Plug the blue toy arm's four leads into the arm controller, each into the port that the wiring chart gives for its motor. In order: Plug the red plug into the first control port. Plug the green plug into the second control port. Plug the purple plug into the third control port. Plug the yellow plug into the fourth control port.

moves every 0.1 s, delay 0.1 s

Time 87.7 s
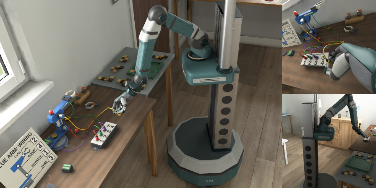C537 R436771564477551417418536545001t517534606i519557608m506545562e501654611

R492503489496495518500
R491503489496495519500
R488505489496496519500
R484507490496497518500
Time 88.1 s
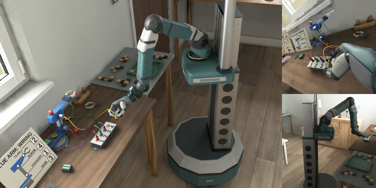C537 R431773558470539413408512537001t517534606i519557608m506545562e495665607

R480510493497499515500
R477511496498500512500
R481509498499501509500t502518489i503483489
R487506500499501506500t502517491i503485491
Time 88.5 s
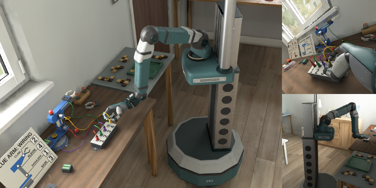C537 R423776556465533412407499537001t517534606i519557608m506545562e489678605

R494503500t502515492i503486492
Rt501511495i502489494
Rt501509496i502491496
R499499501i502491495
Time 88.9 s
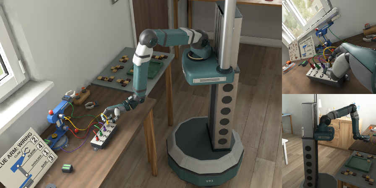C537 R422777556464531412407496537001t517534607i519557608m506545562e488680604

hold
hold
hold
R501502500501500499500
R501504500502500498500
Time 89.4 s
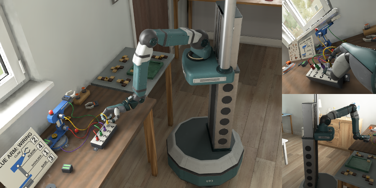C537 R421777557464531412407497537001t517534607i519557608m506545562e488680605

R500506500502500499500
R500507500
R500507500
R501506500
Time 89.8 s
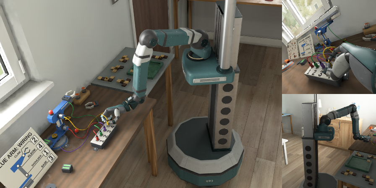C537 R422780557464533413407497537001t518534607i519556608m506545562e488681604

R501506501t501511495i502489494
Rt501513494i502488493
Rt501515492i501486491
Rt500516491i500485491
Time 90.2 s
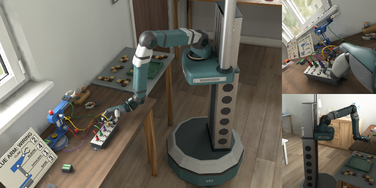C537 R422780557464533413407497537001t519534607i520556608m506545562e487682604

Rt501518490i502483489
Rt501519489i503483488
R501503500
R501504500
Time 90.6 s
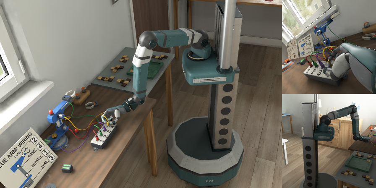C537 R422780557464533413407497537001t518534607i519556608m506545562e487682604

R501506500
R501508500
R502510500
R502511501
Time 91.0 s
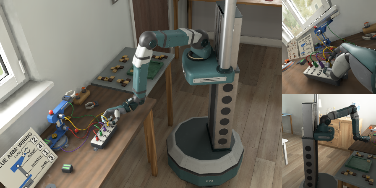C537 R421781557464533413407496537001t519535606i519556608m506545562e487683604

R502512501
R502510501
R502510501
R502510501
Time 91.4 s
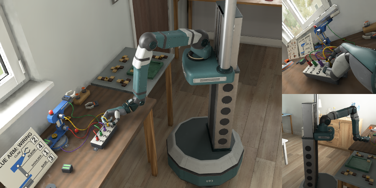C537 R421782556464533413407496537001t520535606i519556608m506545562e487684604

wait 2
R502506501
R501502500
R501500500
R501498500500500499500
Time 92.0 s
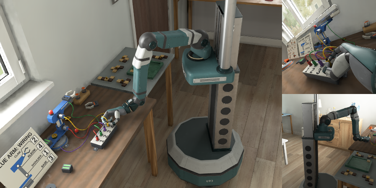C537 R421782556465534413407497537001t520535606i519556609m506545562e487683604

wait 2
R500499500
hold
Rt501517490i503484489
Rt501514492i503486491
Rt500512493i502488492m500500501
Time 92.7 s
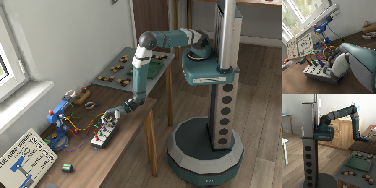C537 R421782556465534413407497537001t519535606i519556609m506545562e487683604

R501500500t500504498i501497496m500499505
Rt499496500i498506499m500498508
Rt499493501i497510500m500500506
Rt498492501i497510500m500500506
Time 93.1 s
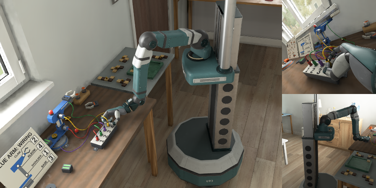C537 R422782556465534413407497537006t518532606i518562608m506543569e487683604

Rt499495500i498506500m500500505
Ri500501500
Ri500499500
R501498503i500499500
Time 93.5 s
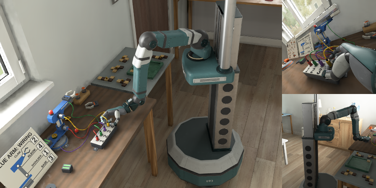C537 R422782556465534413407497537013t517527607i517567608m506543574e487683604

R503495508500501500500
R507491513
R510488516500502500500
R517484516
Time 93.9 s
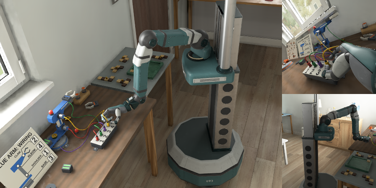C537 R424779561463534413408497538013t517527606i517567608m506543574e488679606

R525480514500500500500
R533477511500499500500
R538476510500498500500
R540475509500497500500
